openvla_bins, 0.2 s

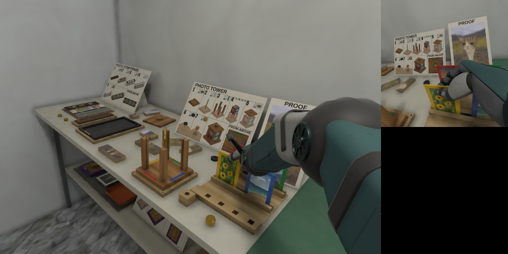R 142 108 827, -52 32 79, 75 -26 60, 0, tips 15 38 124, 21 51 125, 4 53 124. Base. Camera 535, 5 -92 -39

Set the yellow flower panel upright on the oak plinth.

128 124 127 128 128 128 0 128 128 128 128 128 128 128 128 128 128 128 128
